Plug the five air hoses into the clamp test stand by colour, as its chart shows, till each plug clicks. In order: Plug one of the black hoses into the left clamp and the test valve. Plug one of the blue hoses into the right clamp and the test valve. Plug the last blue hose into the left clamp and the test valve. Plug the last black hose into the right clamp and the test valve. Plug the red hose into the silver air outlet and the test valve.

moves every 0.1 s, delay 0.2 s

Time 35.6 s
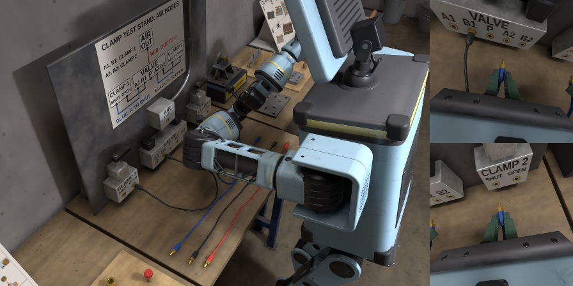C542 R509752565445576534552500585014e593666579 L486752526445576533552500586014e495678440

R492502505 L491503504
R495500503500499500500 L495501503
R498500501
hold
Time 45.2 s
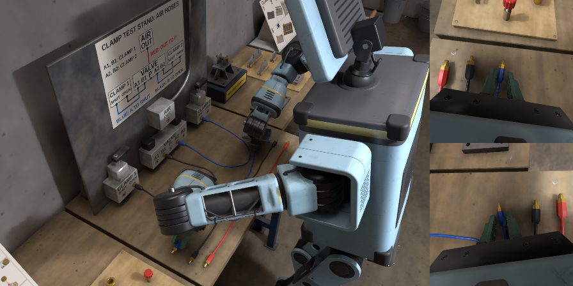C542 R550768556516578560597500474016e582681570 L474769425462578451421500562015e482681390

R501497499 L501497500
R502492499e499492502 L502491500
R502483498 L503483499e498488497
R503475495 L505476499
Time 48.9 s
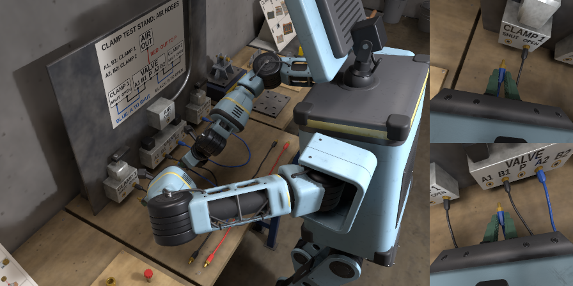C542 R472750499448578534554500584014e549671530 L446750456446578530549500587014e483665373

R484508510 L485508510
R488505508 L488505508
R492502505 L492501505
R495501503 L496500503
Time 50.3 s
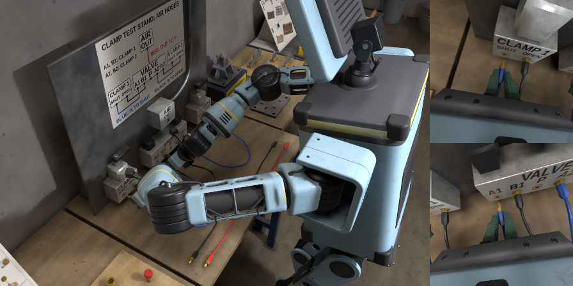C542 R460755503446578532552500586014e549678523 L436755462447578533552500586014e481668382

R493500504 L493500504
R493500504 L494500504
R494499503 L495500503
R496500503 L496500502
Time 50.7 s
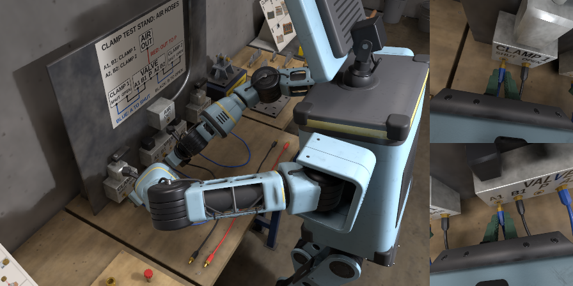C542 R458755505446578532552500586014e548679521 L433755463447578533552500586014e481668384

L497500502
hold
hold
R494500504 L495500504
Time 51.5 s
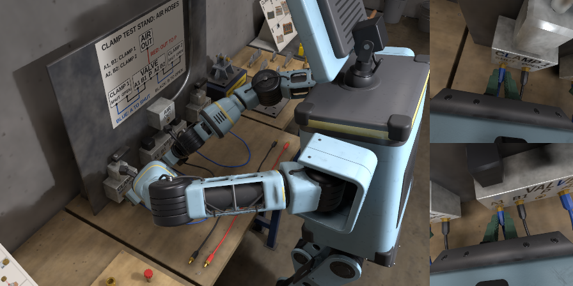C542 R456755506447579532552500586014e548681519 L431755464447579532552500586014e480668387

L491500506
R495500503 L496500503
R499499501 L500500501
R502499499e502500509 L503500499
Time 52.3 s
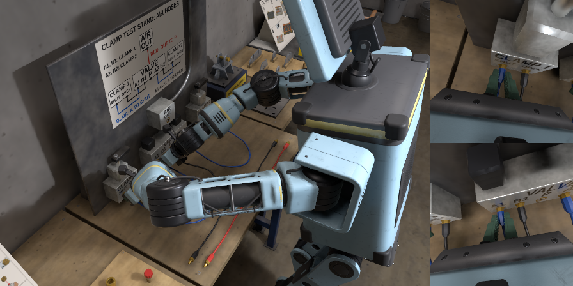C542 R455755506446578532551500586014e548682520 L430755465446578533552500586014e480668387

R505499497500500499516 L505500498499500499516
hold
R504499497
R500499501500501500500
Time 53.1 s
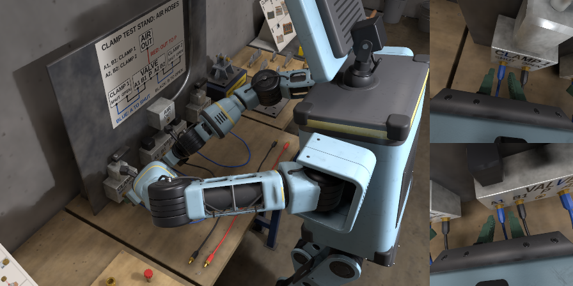C542 R456755506446578532552500586030e549682520 L432755464447578532552500586030e481668386

hold
R502497499500501500500 L502498498500499500500
R504494498500503500500 L504495497500497500500
R508489498500506500500 L507489495500494500500
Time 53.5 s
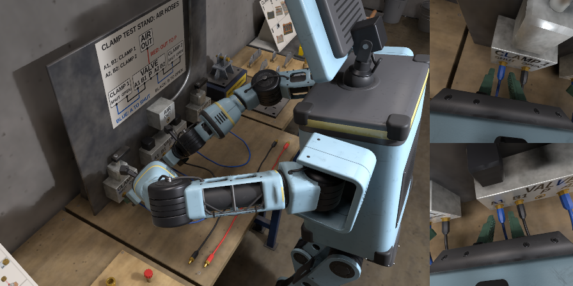C542 R456755506447578532552500586030e549682520 L432755464447578532552500586030e480668386

R514487498500508500500 L510486492500492500500
R522486502500511500500 L513485489500489500500e500491492
R529487506500514499504 L517488486500486500504e500493494
R537491512500516499500 L519491484499484500500
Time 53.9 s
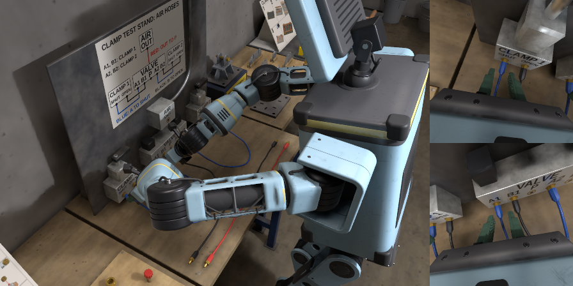C542 R461750505450578537560501580030e548678523 L435750461444578527543500590030e481666383

R542494517500518499500 L520494482499482499500
R544497520500519499497e508493523 L521498481499482499497
R544498520500519499500e509494522 L522498481499482500500
R546498520500518499500e511496523 L522498482500482500500
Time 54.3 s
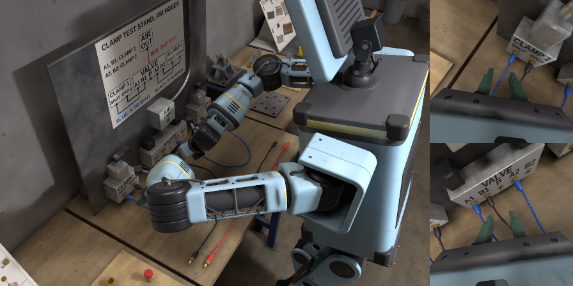C542 R477746511460578548578501563033e550674532 L444747454439578512519500598033e481664381

R547498519500518499500e512499523 L522498482500482499500
R546498520500519499500e512500522 L522498481499482499500
R546500519500519499500e513502521 L522499481499482500500
R546500519500519499505e514503522 L522499482499482500505
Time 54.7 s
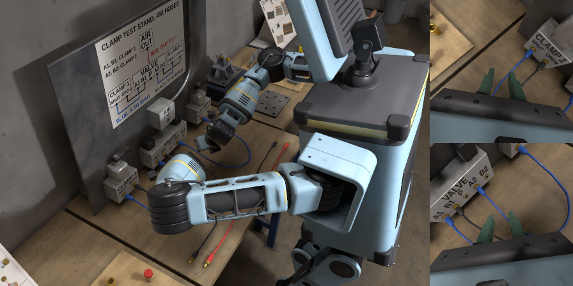C542 R497745519474579556591501540031e555672542 L453746446438579496492499600031e481665381

R546500519499519499503e516504522 L523500482499482499503
R547503519499519499500e517506522 L523502481499481499500
R546503518500519499500e517501520 L523502482500481500500
R547505517500519498500e514494517 L524504482500482500500
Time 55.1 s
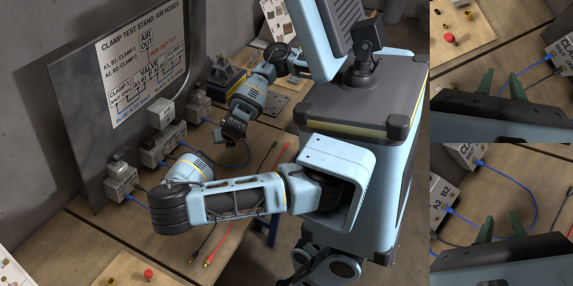C542 R516745527491579560599501514034e561673552 L464746438442579479466500594034e481667382

R546504518500519499500e515490518 L523504481500482500500
R547505518500519499500e519497520 L524505481499482499500
R547505517499519499500e523501521 L523504482499482499505
R546505517499519499505e521494519 L523504483500482500500
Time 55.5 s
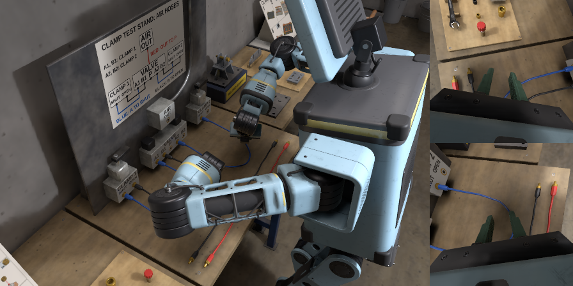C542 R536747535508579560599501486034e568671560 L474747430450579465441499581034e481671382

R544505516500518499500e522494518 L523504483500482500500
R540504514500516499500e523499517 L521504484500484499497e501504499
R534503512500514499497 L518503487500487499500e499498501
R524502509500510499500 L513502491499490500500e499499502
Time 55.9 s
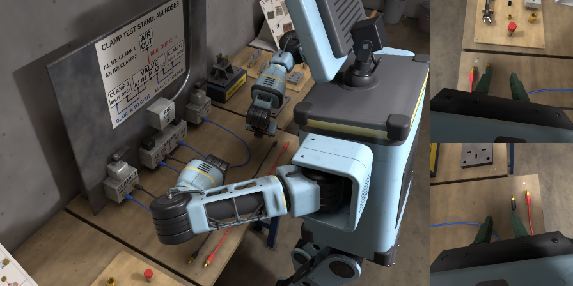C542 R556749543524580555592500460039e578670569 L484749423462580453422499562039e482675381

R514501505500506500500 L508501495499494500500
R506500502 L503501497500497500500
L501501499
hold
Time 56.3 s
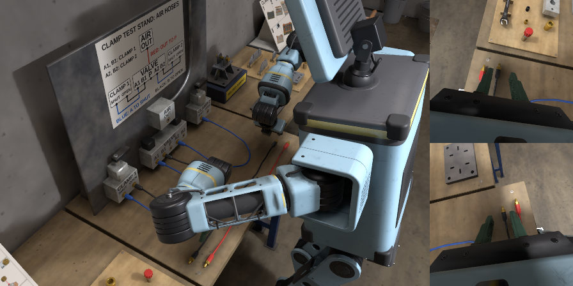C542 R565750546531580552586500449036e585670575 L489750419468579448415500552036e482675381

hold
hold
R500500500
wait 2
R501505501500501500503 L500505499500500500503
R501511502500501500496 L499511498500500500496
R502519503 L499519497
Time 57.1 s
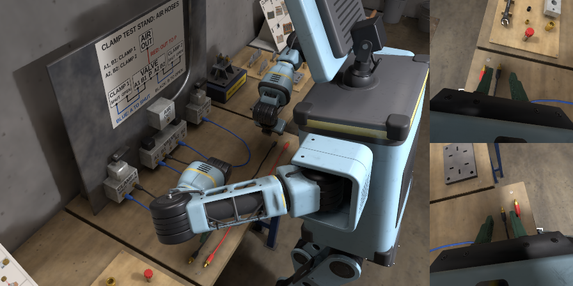C542 R565750546531580552586500449036e586670575 L489750419468580448414500552036e482675381

R502524504500500500494 L498524497500500500492
R502526504 L498526496
R501524503 L498523497
R502521502 L499521498
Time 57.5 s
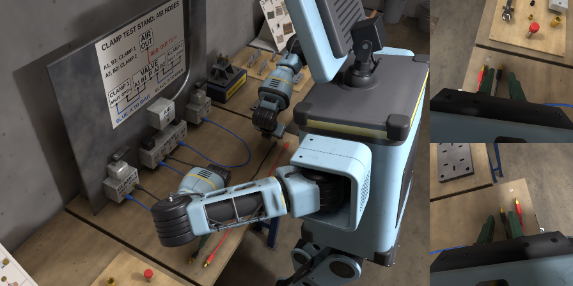C542 R566757547532580552585500448031e586675574 L489758418469579448414500552030e483679382

R501517501 L499517499
R501512501 L500512499
R500508501500500500503 L500507499
L500504499
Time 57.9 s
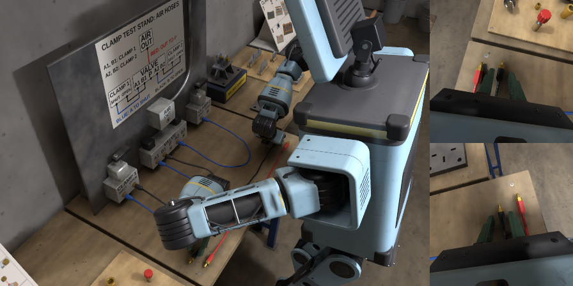C542 R566766548532580552585500448031e586680573 L488767417468579448414500552030e484684383

hold
R501500500500499500496
R501500500500500500467 L500500500500500500470
hold
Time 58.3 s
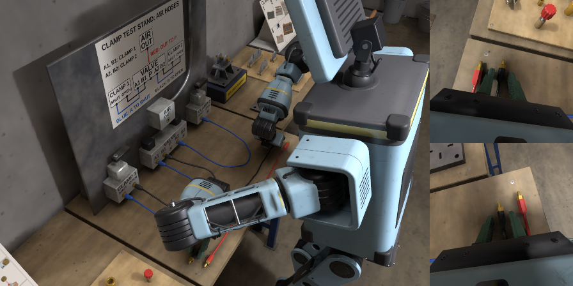C542 R566768549532580552585500448034e586682572 L488769417468579448414500552030e484685383

hold
hold
R500499500 L500499500
R500494499 L501494500
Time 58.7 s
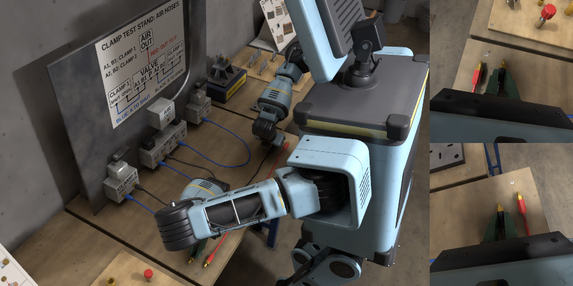C542 R566769549532580552585500448014e586682572 L488769417468579448414500552014e484685383

R501487498 L502487500e498491498
R502479497 L504479499e497487496
R503474496 L506474499e497486494
R503477496 L505477499
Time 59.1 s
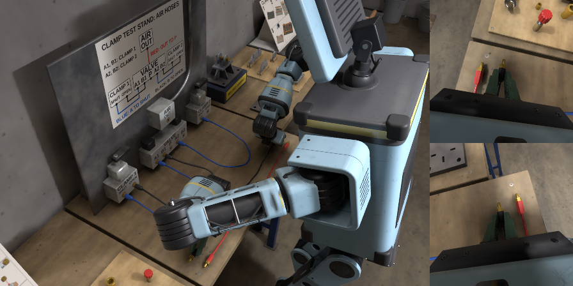C542 R567765548531580552585500448014e586680573 L489765417468580448414499552014e484683382

R503484497 L503484500
R502493499 L502493499
R500498500 L500497500
hold
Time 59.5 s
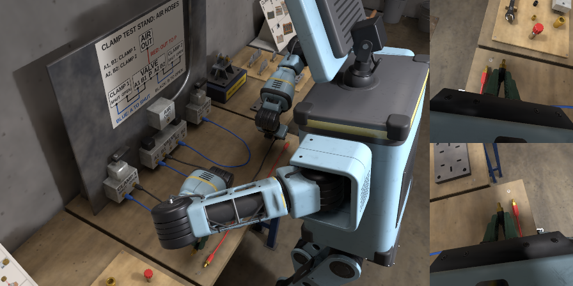C542 R568756546531580552585500448014e587675575 L491757416468580448414500552014e483678380

hold
hold
R496496501500497500500e497494499 L498497503500502500500
R491492502500495500500e495490499 L494492507500505500500
R483485503500492500500 L489485514500508500500
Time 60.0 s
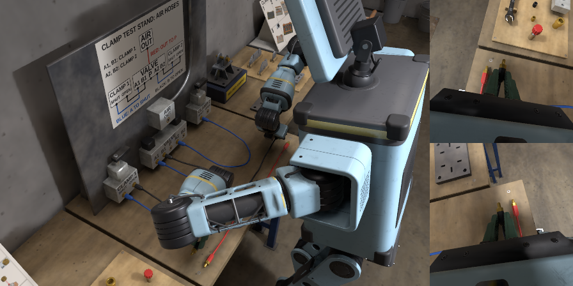C542 R568756547532580552585500448014e587675575 L491756416468579448414500552014e483678380

R477481505500488500500 L486480520500512499500
R473477507500485501500 L486476528500515500500
R474478508500483501500 L489477533500517500500
R479482510500481500500 L496482538501519500500
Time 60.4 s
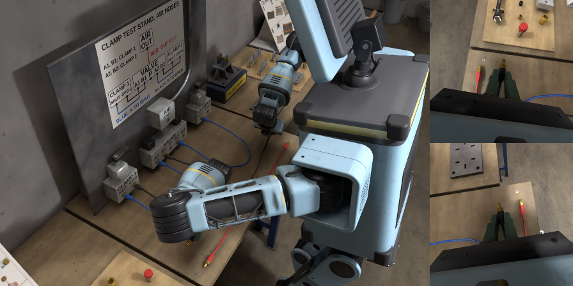C542 R561750548525580555591500459014e585670574 L486750422463580452421500561014e482674382

R484488511500481500500 L502488541501519500500
R488492511500482500500 L506491544500518500500e499493535
R490493511500482500500 L508493545500518500500e501493537
R491494511499482501500 L510494545501519500500e502494535
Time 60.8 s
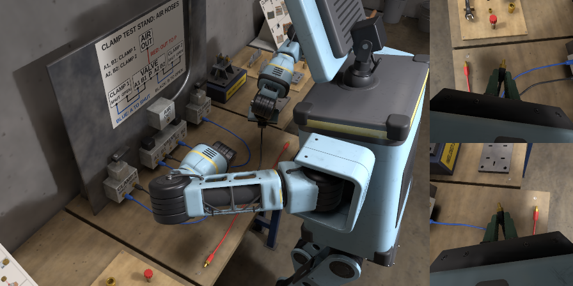C542 R552742552509580560599500485014e585662575 L484742438452580464441500580014e480670393

R490494510499482501500 L510494545501518500500
R491494510500482501500 L511494545501518500500
R490494510500481500500 L511494546501518500500
R490497509500482500500e522501509 L512497547500518500500
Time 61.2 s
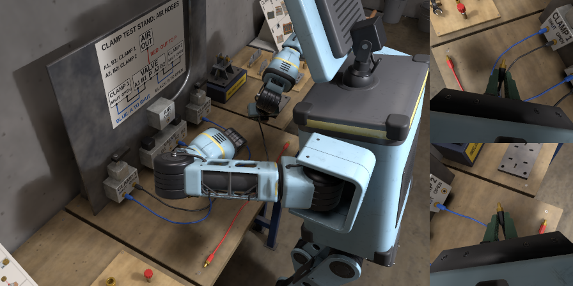C542 R547740557493580560599500512014e591658578 L488739457444580478464500593014e481667408

R490498508500483501500e525508509 L514498548500518500500
R490500508500483501500e524509508 L517500550501517500500
R490502507500483501500e520505507 L518503552501516500500
R489503506500484500500e518506506 L519505551501516500500
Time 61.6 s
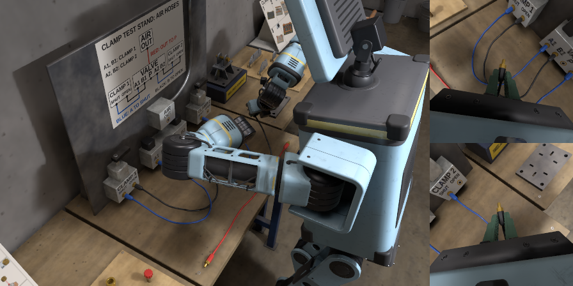C542 R543738561477580556593500538014e599657582 L493738478440579494491501600014e485666422

R489502506500485500500e520508506 L519503552501516500500
R489502507500485501500 L518502553501516500500
R489505507500484501500 L518506551500516499500
R484507508500484501500 L510508547501516499500
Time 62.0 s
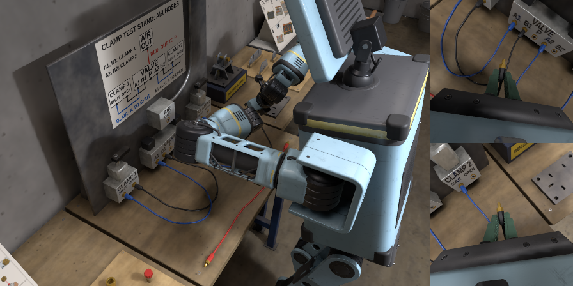C542 R538738564465580549581500559014e608660584 L501739501440579509515500599014e492667437

R480511511499485500500e507506501 L500512543501515500500
R473516514499486500500e501512500 L488517537501514500500
R469520517500488501500 L478521531501513500500
R468522517500491501500 L471523524501510499500
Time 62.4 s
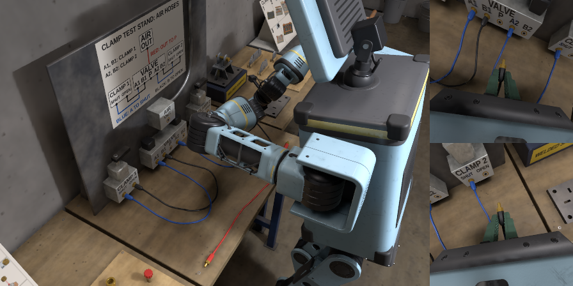C542 R532742567454580539565500576014e612661585 L505742522444580522537500593014e499670448

R469521517500493500500 L470522519501507500500
R473518515 L473519515
R479513512 L478514512500501500500
R484508510 L482509509
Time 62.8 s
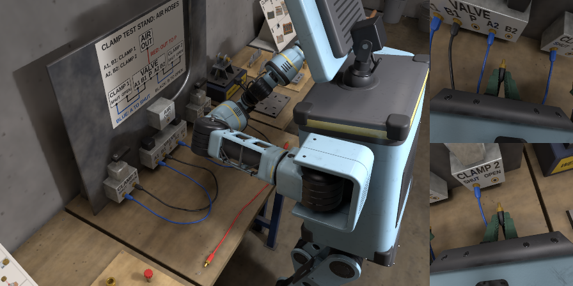C542 R518751575449580532552500585014e606666584 L494751533448580531551500586014e501675449

R488504507 L487505507e505502504
R492502504 L492502504
R496501503 L495500502
L498501501
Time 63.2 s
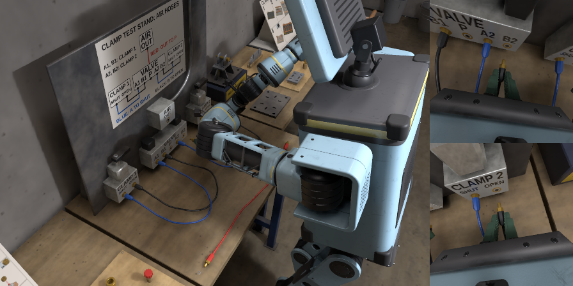C542 R510755579448580531552500585014e600668582 L486755538448580531552500586014e504679451

hold
hold
hold
R498500501 L498499501
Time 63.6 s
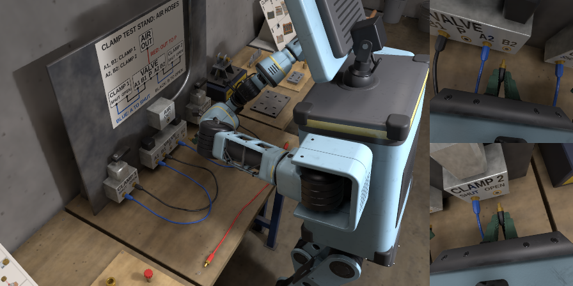C542 R509755580448580531552500585014e599668581 L485756539448580531552500586014e505679452

R495500503 L495499503
R493500504 L493499505
R492500506 L492499506
R492499506 L492499506
R493499505 L493499505
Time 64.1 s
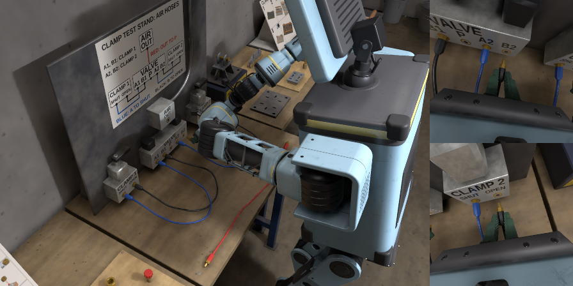C542 R507755581448580531552500585014e598668581 L483755540448580531552500586014e505679452

R494500504 L494500504
R494500504 L494500504
R495500503 L495500504
R496500502 L495500503
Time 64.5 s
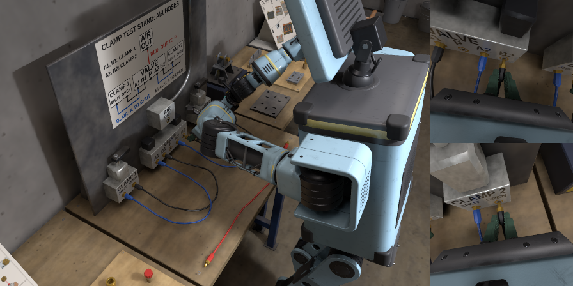C542 R504755583448580531552500585014e595668580 L480755542448580531552500586014e507680454

R496500502
hold
R497500501500499501500
hold
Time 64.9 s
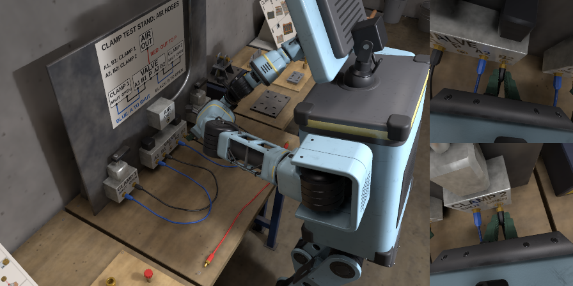C542 R503755584449580531552500585014e594668579 L479755543448580531551500586014e508681455

hold
R494500503 L494500504
R490500505 L491500506
R488500507 L489500507
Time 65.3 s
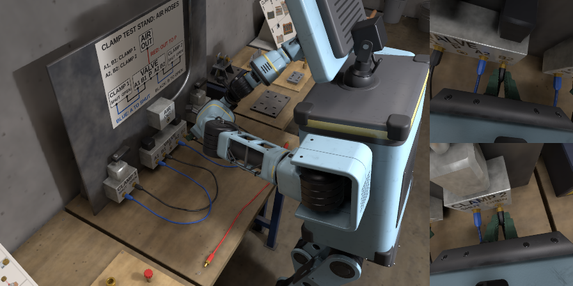C542 R503755584448580531552500586014e594668579 L479755543448580531551500586014e508681455

R487500508 L486500508
R487500508 L487500508
R491500505 L491500505
R495500503 L494500503
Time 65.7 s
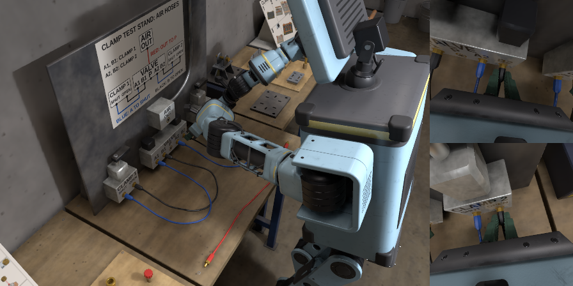C542 R501755585449580530551500586014e592668578 L477755544449581530551501586014e511682456

R499499501 L498500501
R502499499 L501500499
R504500497 L503500498
L504500497
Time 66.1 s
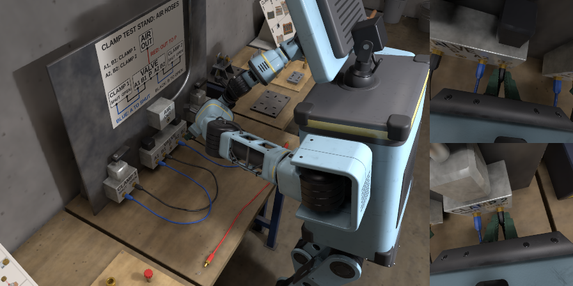C542 R501755585449580530551500586014e593668579 L477755544449580530551500586014e509682456

hold
hold
R504500497500500499516 L504500498500500499516
hold
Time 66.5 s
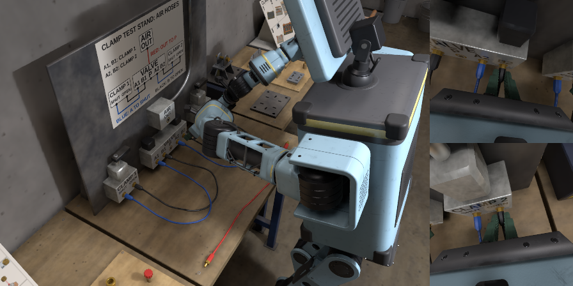C542 R501755585447579531551501586014e594669579 L477755544448579532552500586014e508681455

hold
hold
hold
hold
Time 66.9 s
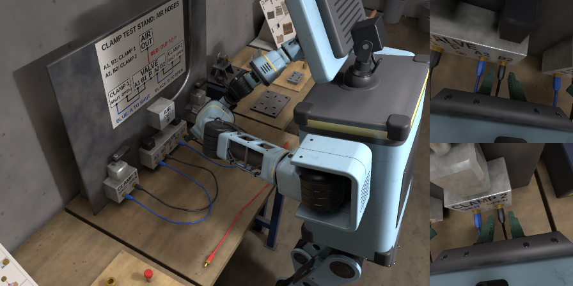C542 R503755584448579531551500586030e594669579 L479755543448579532552499585030e508681454

hold
L500499500
hold
R500499500
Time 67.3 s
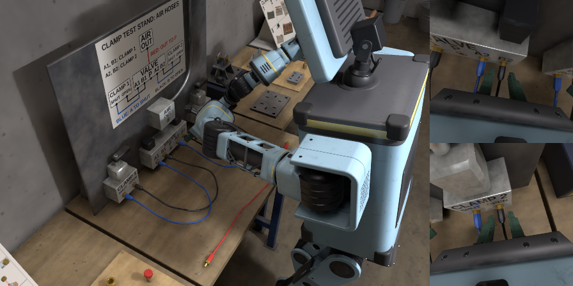C542 R503755584448580531551500586030e594669579 L478755543448580532552500586030e508681454

R501497499500501500500 L501497499500499500500
R504494498500503500500 L503494497500497500500
R508490496500506500500 L506489493500494500500
R512487494500508500500e506491503 L509487488499492500500e494486498
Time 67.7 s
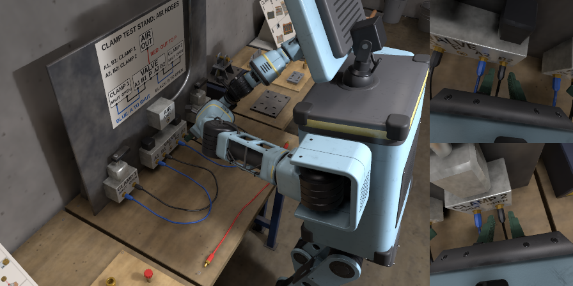C542 R503754584449580532552500585030e594668579 L479754543448580531551500586030e508681454

R517485492500511500500 L510486479499489500500
R521487490500514500504 L509487469499486500504
R525491487500516500500 L508491459500484500500
R527494486500517499500 L507495451500483500500
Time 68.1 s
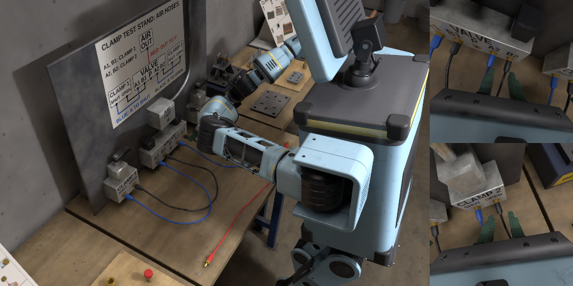C542 R509749581453580538564500577030e597665581 L482749536444580523538500592030e505676453

R529497484500518499497 L506497447499482500497
R530498484500519499500 L506498445499481500500e483494479
R530498484500518499500 L507498445499481500500
R530499484500518499500e497502498 L507498445499482499500
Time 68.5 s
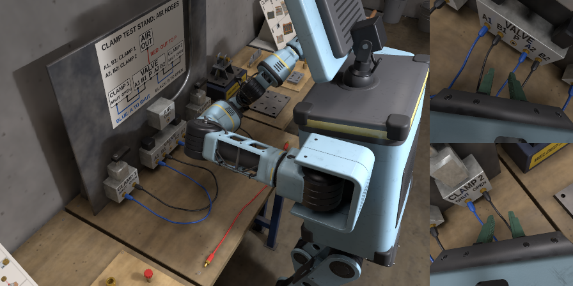C542 R521746575465580549582501558031e599665582 L486746515440579509514499599031e496672444

R530499484500518499500e496502498 L507498445499482499500
R530498483500519499500e495504498 L507499444499481500500
R531500483500519499505e495507498 L508501444498481500505
R530500483500518500503 L508500445498481500503
